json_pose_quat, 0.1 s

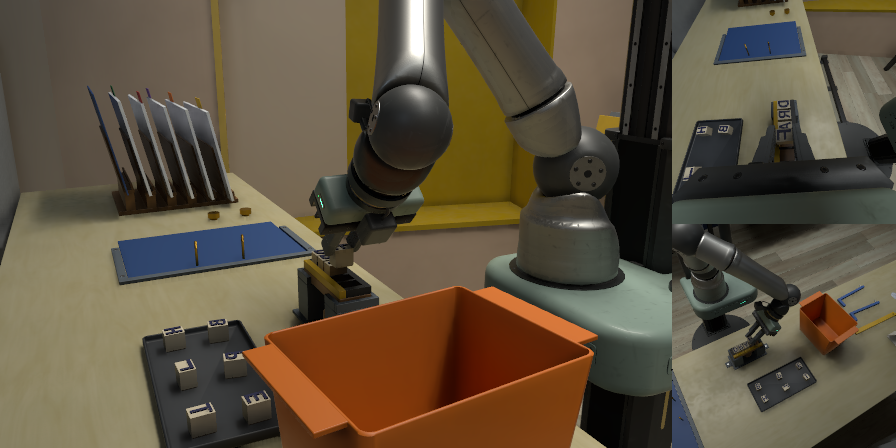R 420 23 126, 1 -71 -71, -100 -1 0, 23. Camera 703 679 360, -37 -88 -28, -92 39 -2
{"arm": {"position": [0.420, 0.023, 0.126], "rotation": [0.269, 0.655, -0.651, 0.274], "gripper": 0.023}}

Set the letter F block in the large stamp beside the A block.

{"arm": {"position": [0.420, 0.023, 0.119], "rotation": [0.271, 0.652, -0.653, 0.272], "gripper": 0.013}}
